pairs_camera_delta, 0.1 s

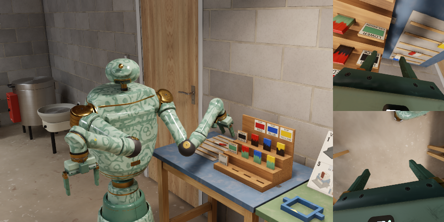R -331 300 1367, 3 96 29, 80 -20 57, 110. L 355 126 1998, 40 75 52, -61 -20 76, 63. Base. Camera 1663, -3 -96 -29

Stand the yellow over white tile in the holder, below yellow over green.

R: position x=+0 y=+0 z=+0 | L: position x=-22 y=-2 z=+46 rotation rx=-5.7 ry=-3.1 rz=+7.6 | base forward=+0 left=+0 turn_left=+0.0
